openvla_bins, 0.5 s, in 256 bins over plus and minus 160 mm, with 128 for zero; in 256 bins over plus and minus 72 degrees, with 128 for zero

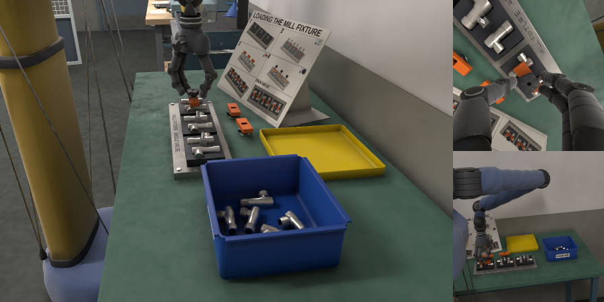R -98 -184 1105, -1 88 48, -86 -25 45, 44, tips 0 -34 177, 15 32 178, -15 32 178. Base. Camera 456, 0 -88 -47

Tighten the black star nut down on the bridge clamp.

128 128 128 129 49 85 73 128 128 128 128 128 128 128 128 128 128 128 128
